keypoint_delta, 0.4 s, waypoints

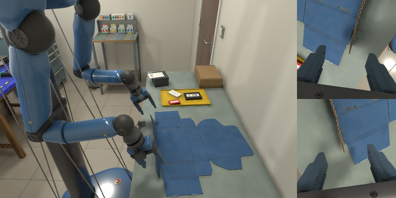R -6 644 515, 43 90 3, 90 -43 -6, 70. L -25 644 876, 42 91 2, -89 42 -17, 70. Base. Camera 745, -2 55 83, 100 3 0

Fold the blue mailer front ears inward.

R520527502513487496446529500 L520527501514487505446528492 B500500500
